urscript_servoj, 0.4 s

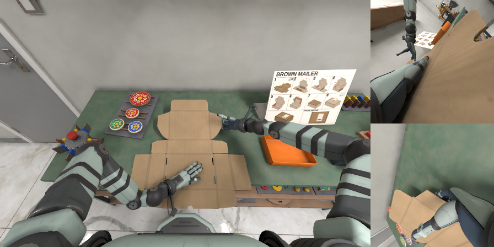R joints 89 53 58 90 2 -12 56, 595 -169 909, 40 92 0, 33 -14 -93, 81, tips 13 -10 103, 18 90 104, 4 89 105, -11 90 102. L joints 68 19 26 112 -63 37 -123, 339 -21 757, 29 -35 -89, -56 69 -46, 26, tips 47 -87 63, 22 -121 81, 5 -130 85, -14 -123 80. Torso joints 744. Base. Head 0 52. Camera 129 -1 1470, 61 0 -79, 0 -100 0
servoj([1.5548, 0.9295, 1.0080, 1.5694, 0.0330, -0.2034, 0.9725]) # right
rq_move(0) # right
set_thumb([0.013, -0.010, 0.103]) # right
set_index([0.018, 0.090, 0.104]) # right
set_middle([0.004, 0.089, 0.105]) # right
set_ring([-0.011, 0.090, 0.102]) # right
servoj([1.1892, 0.3259, 0.4536, 1.9469, -1.0993, 0.6470, -2.1530]) # left
rq_move(174) # left
set_thumb([0.047, -0.087, 0.063]) # left
set_index([0.022, -0.121, 0.081]) # left
set_middle([0.005, -0.130, 0.085]) # left
set_ring([-0.014, -0.123, 0.080]) # left
set_torso([0.744])
set_base([0.000, 0.000, 0.0000])
set_head([0.0010, 0.9090])

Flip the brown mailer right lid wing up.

servoj([1.5559, 0.9278, 1.0083, 1.5672, 0.0347, -0.2041, 0.9734]) # right
set_index([0.018, 0.088, 0.105]) # right
servoj([1.1788, 0.3178, 0.4523, 1.9156, -1.0737, 0.6497, -2.1183]) # left
rq_move(178) # left
set_thumb([0.048, -0.087, 0.063]) # left
set_index([0.022, -0.120, 0.082]) # left
set_middle([0.002, -0.128, 0.085]) # left
set_ring([-0.016, -0.120, 0.084]) # left
set_base([0.000, 0.000, 0.0001])
set_head([0.0018, 0.9071])
